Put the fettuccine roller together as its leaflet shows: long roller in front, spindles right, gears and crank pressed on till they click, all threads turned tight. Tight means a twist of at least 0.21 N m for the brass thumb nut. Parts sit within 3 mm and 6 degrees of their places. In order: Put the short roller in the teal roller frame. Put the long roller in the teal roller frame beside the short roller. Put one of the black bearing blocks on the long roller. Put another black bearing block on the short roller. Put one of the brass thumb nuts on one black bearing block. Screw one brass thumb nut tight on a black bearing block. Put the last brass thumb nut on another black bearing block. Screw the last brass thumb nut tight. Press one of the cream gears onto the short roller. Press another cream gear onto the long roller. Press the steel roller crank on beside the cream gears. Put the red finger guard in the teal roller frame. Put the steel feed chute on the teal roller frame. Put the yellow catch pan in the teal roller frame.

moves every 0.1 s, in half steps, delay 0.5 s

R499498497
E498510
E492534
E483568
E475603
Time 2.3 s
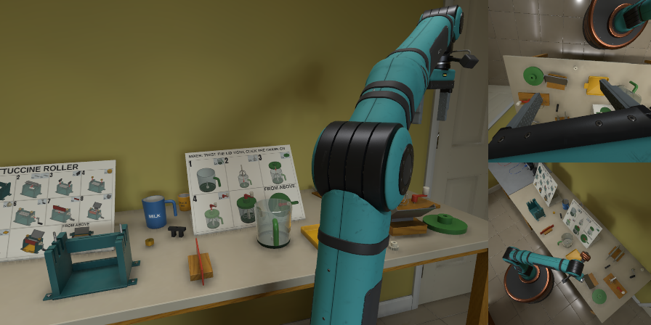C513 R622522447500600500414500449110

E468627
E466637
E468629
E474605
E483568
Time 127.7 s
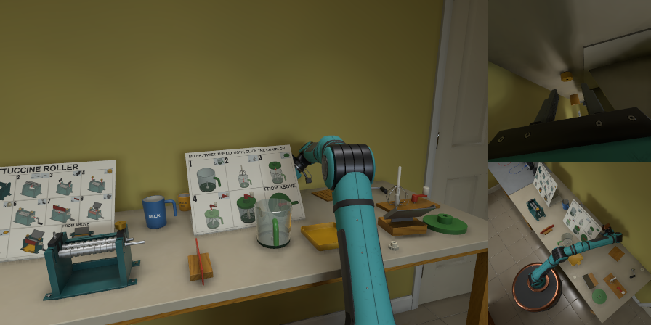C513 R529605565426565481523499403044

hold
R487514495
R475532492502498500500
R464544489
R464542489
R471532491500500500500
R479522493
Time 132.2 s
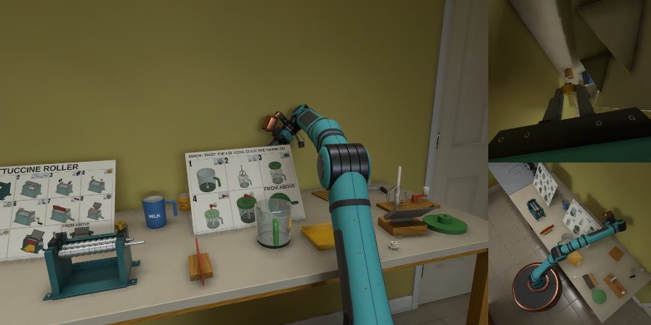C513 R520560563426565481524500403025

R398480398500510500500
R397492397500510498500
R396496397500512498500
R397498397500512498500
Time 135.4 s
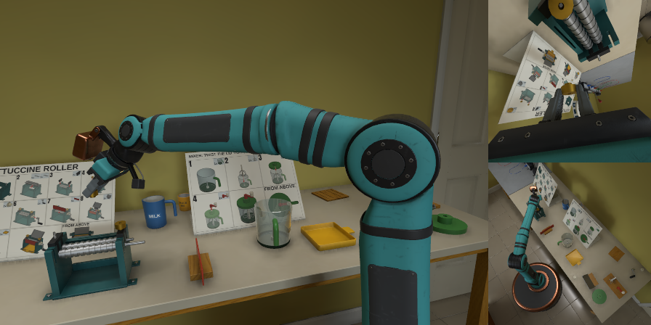C513 R393562439428567518478502402025

R479518475500502500500
R490506486
R498500494
hold
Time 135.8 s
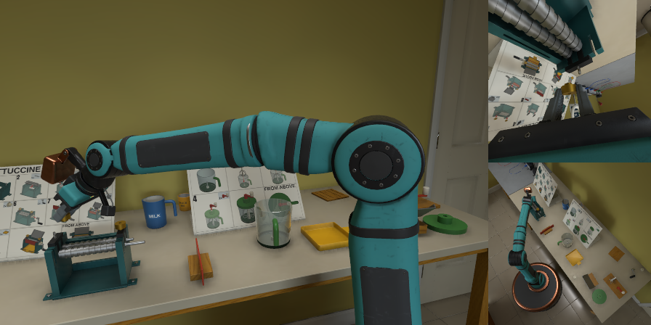C513 R379573426428566521474502404025

hold
hold
hold
hold
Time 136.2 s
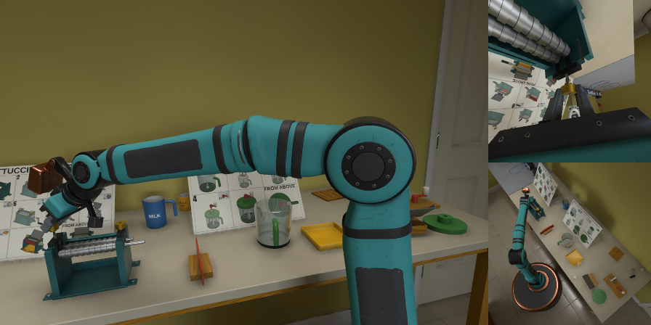C513 R376576423429567522473502404025

hold
hold
hold
hold
R504496501
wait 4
R506500498
R508504498
R506506500
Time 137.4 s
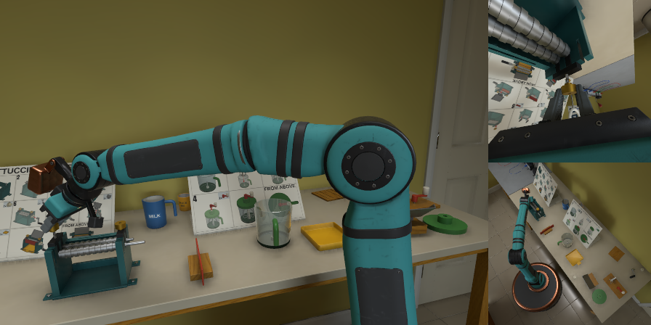C513 R376576423429567522473502404025

R504504501
R504502501
R504500499500502500500
hold
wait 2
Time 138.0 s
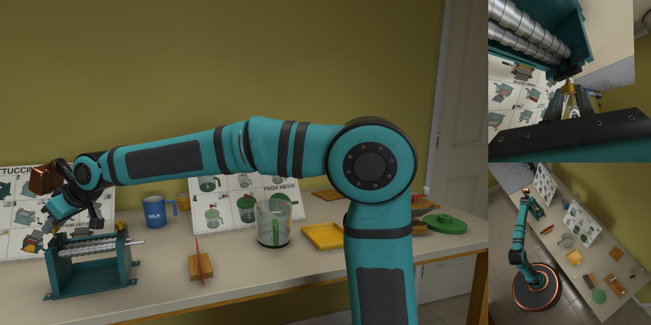C513 R377577423428566522473502404025

R504502499
R504508499
R504510499
R504508499
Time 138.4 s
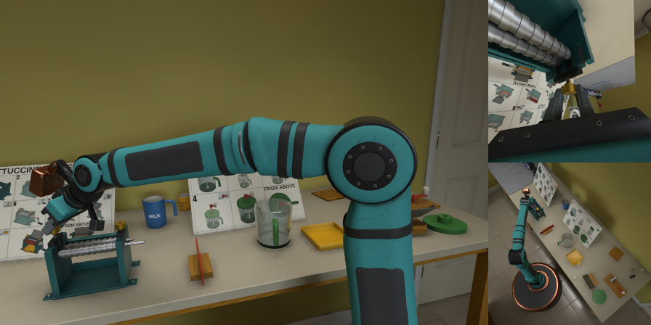C513 R377578423429566522472502404025

hold
R504500501
hold
hold
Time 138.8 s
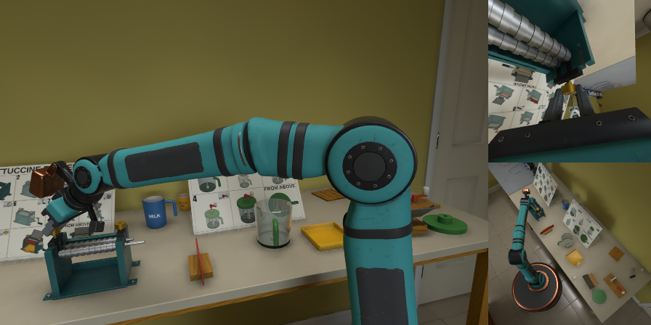C513 R377579423429566522472502404025

R504500501500500500510
R504500501500500500508
R504498499
hold
R503498497499500496500
R504498499494500487500
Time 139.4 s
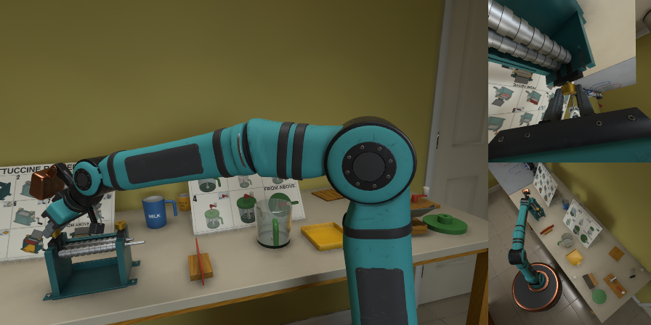C513 R377580423429566522472502404029

R502500499491500476500
R502502499487500464500
R502502499488500458500
R504502499487500454500
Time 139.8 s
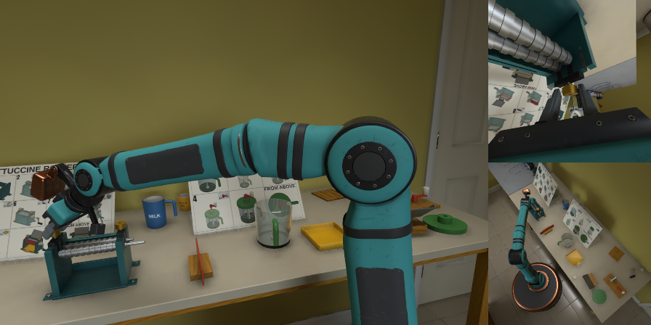C513 R377580423429566522472502404033

R506500498487500454500
R506500498484500453500
R506500498484500453500
R506498498484500452500
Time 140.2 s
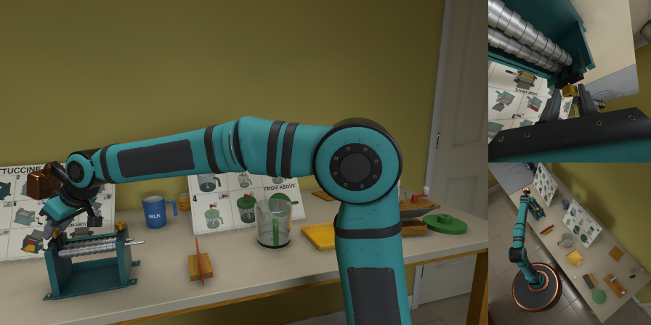C513 R377581423441579518472501404033

R508498498487500454500
R508496498487500454500
R508496498488500460500
R506496498489500468500
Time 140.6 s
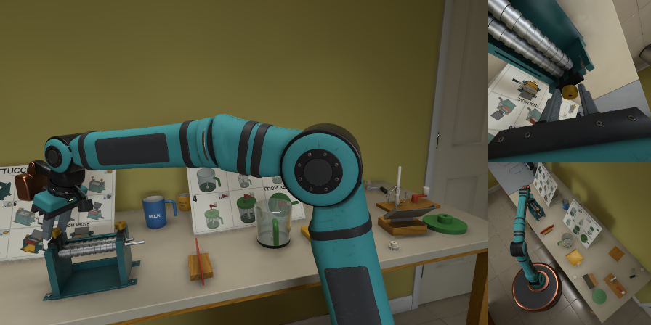C513 R377581423461592512472501404033

R504498499493478477500
R504496499498436486500
R502498499500396494500
R504496497500372500500
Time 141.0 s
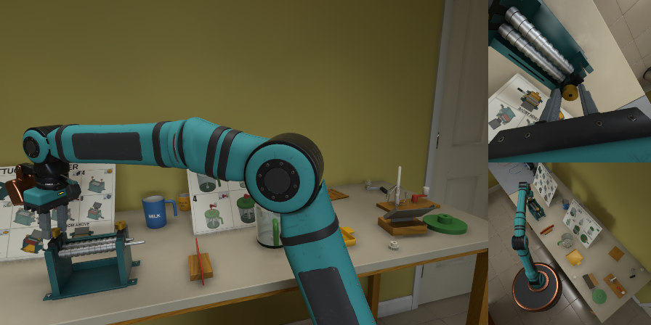C513 R378581423487599504473500404033

R502496498500366500500
R502498498500364500500
R503498499500364500500
R503498499500364500500
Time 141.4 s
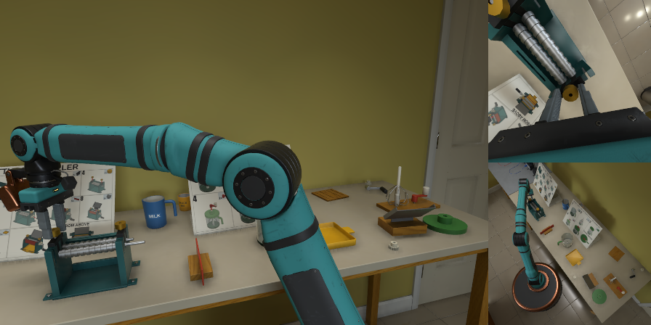C513 R378581423500600500500500400033

R503496500500364500500
R503496501500364500500
R502496499500366500500
R502498500500366500500
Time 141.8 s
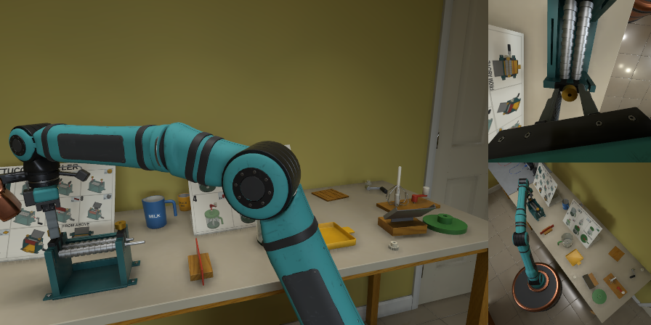C513 R378581423500600500563500423033

R502496498500388500500
R502498498500430500500
R503496499500470500500
hold
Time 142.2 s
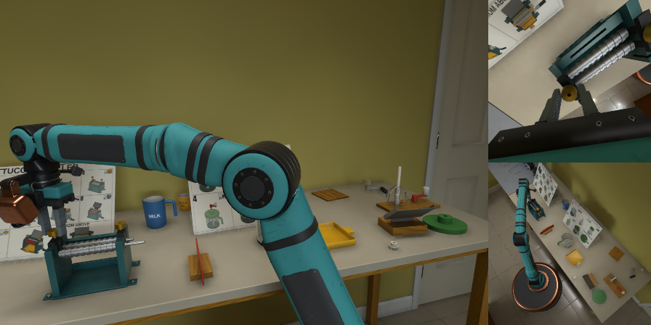C513 R378581423500600500600500490033

hold
hold
R503498499500500500467
hold
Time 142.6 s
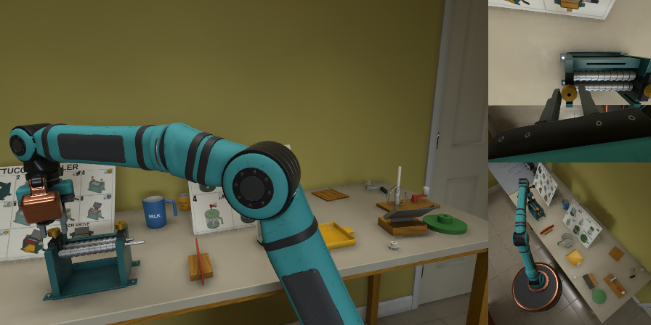C513 R378581423500600500588500548033

hold
hold
R504498500
hold
R504500500500524500500
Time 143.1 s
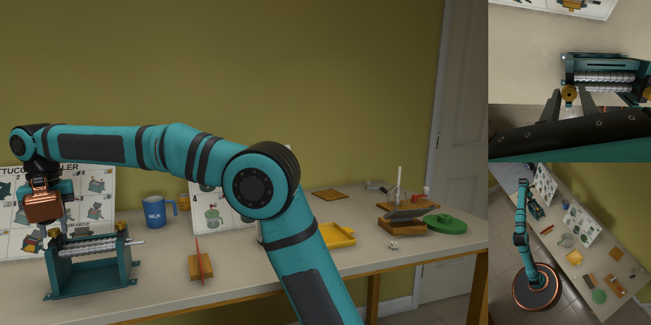C513 R378581423500600500588500548027

R504500500500568500500
R504500500500610500500
R504500500500634500500
R504500501500640500500
R504500500500642500500
R504500499500642500500
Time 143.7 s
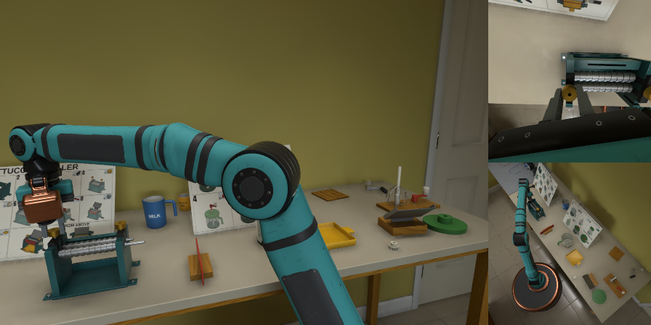C513 R378581423500600500588500547025

R504500500500642500500
R504500499500642500500
R504500501500642500500
R504500500500642500500
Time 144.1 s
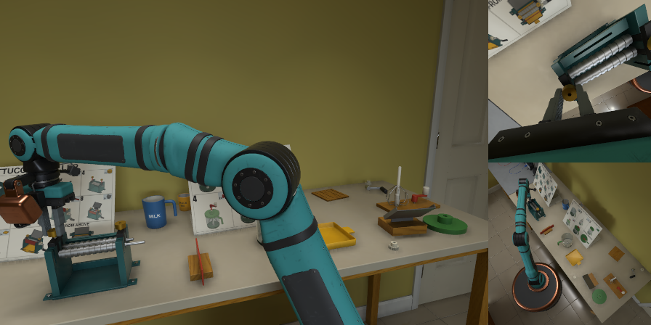C513 R378581423500600500598500481025

R504500500500642500500
R504500501500642500500
R504500500500642500500
R504500501500642500500
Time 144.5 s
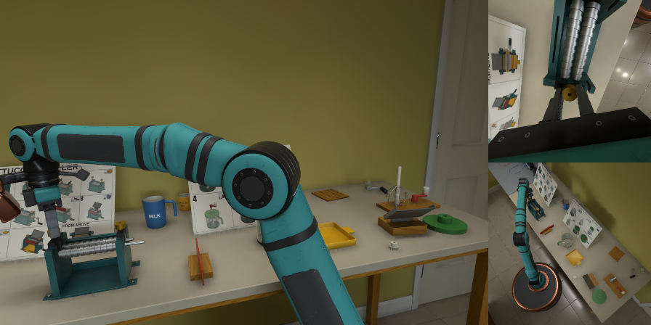C513 R378581423500600500554500416025

R504500500500642500500
R506500501500642500500
R504500501500642500500
R504500500500642500500
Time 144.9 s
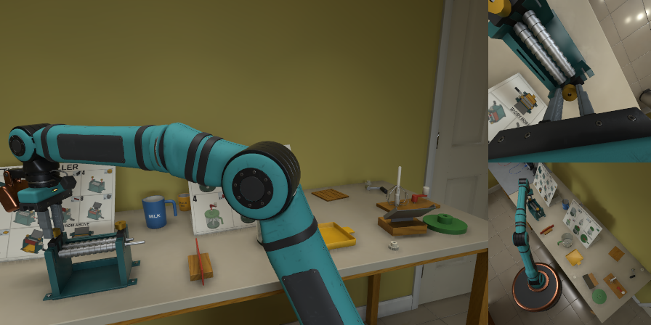C513 R378581423500600500466500406025

R504500501500642500500
R504500500500642500500
R504500502500642500500
R504500501500642500500
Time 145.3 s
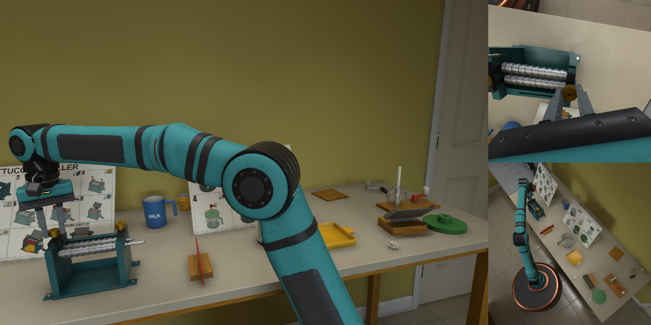C513 R378581423500600500408500460025

R504500500500642500500
R506500500500642500500
R504500501500642500500
R504500500500618500500
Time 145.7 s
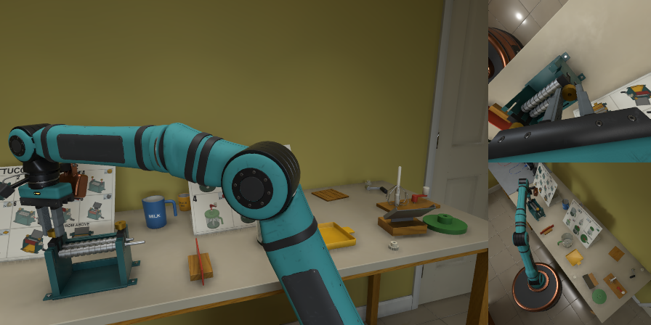C513 R378581423500600500408500539025

R504500501500576500500
hold
hold
hold
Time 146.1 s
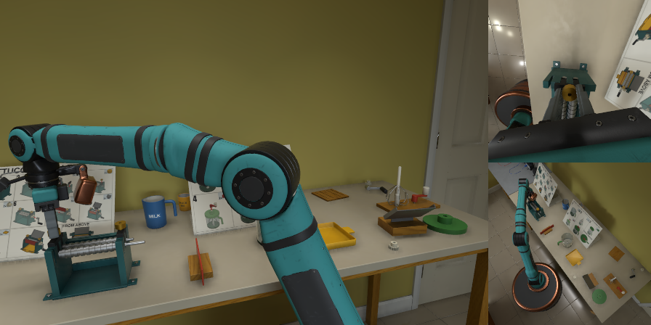C513 R378582423500600500465500594025

hold
R504500500500500500510
R504500500500500500508
hold
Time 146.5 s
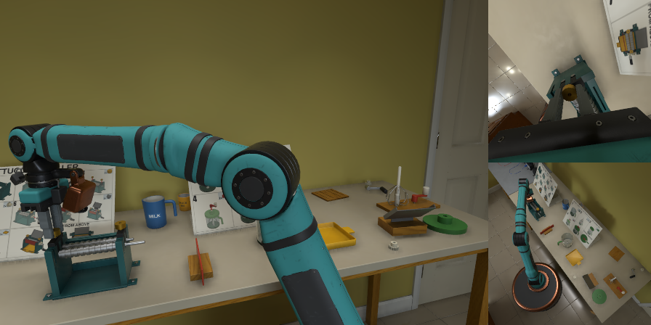C513 R378582423500600500507500600025

R504496500
hold
R504494500
R502494500500478500500
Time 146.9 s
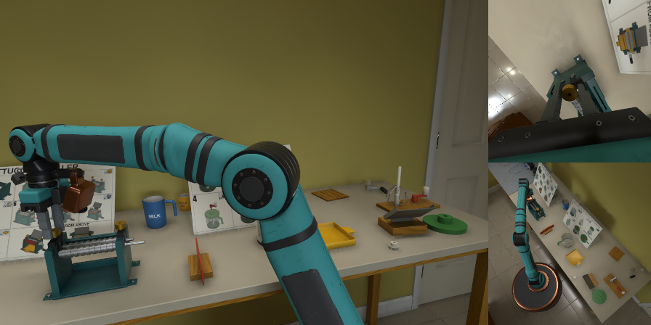C513 R378582423500600500507500600033

R502494500500436500500
R502496500500396502500
R504498498500372502500
R504498499500366502500
R503496499500364500500
R503496499502364501500
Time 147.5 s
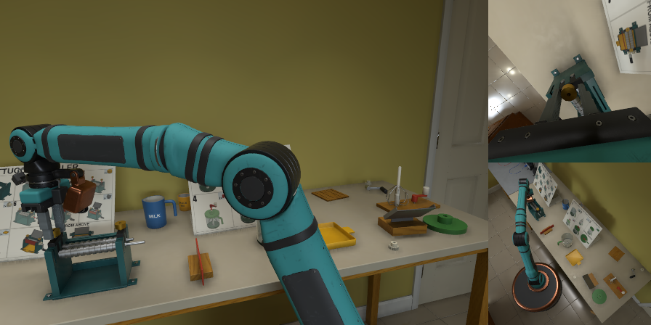C513 R378582423500600500502500600033

R501496499501364501500
R503496498501364502500
R504496498500364500500
R502498500500364500500
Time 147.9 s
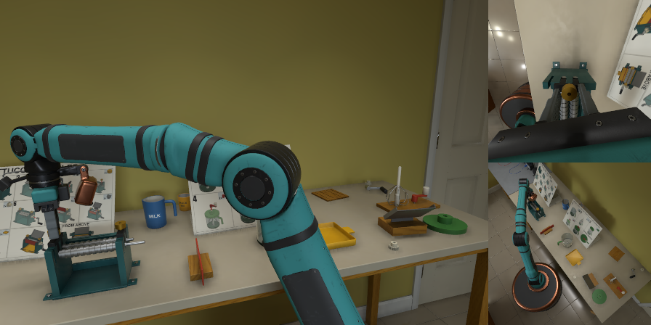C513 R379582423500600499444500583033

R502498500500364502500
R502498498500366502500
R504496500501366503500
R503496499502366501500
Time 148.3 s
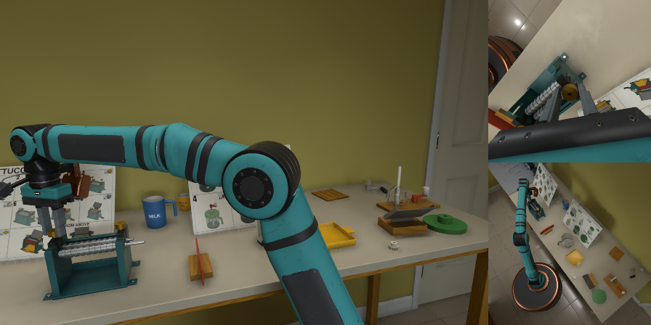C513 R378582423500600500400500509033

R503496500501364501500
R502496499500364500500
R504496498500364500500
R504496499500364500500
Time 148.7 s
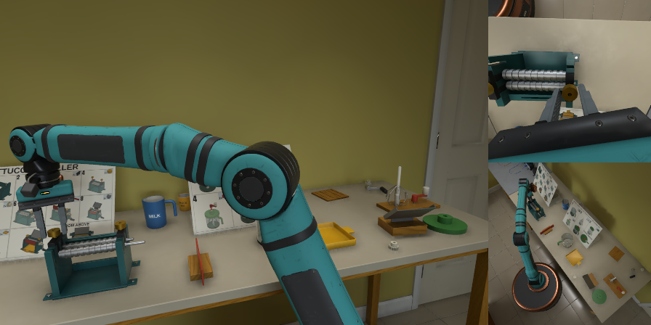C513 R378582423500600499417500444033

R504498500500364500500
R502498500500366500500
R503498499500366500500
R503496499500366500500
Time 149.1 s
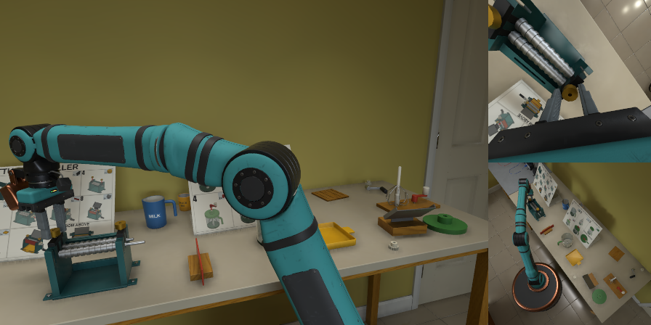C513 R378582423500600500491500400033

R504496499500364500500
R503496501500364500500
R502496499500364500500
R502496500500364500500
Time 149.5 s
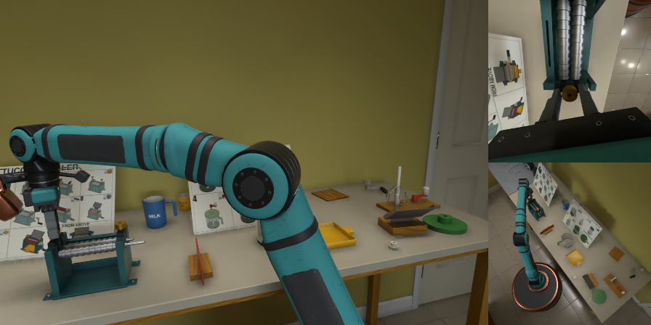C513 R378582423500600500556500417033

R502496498500364500500
R502496498500388500500
R503498499500430500500
hold
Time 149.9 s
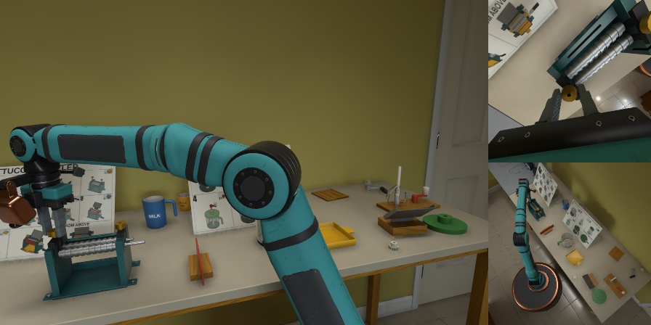C513 R379582423500600500598500481033

hold
R503496500
R503496500500500500467
hold
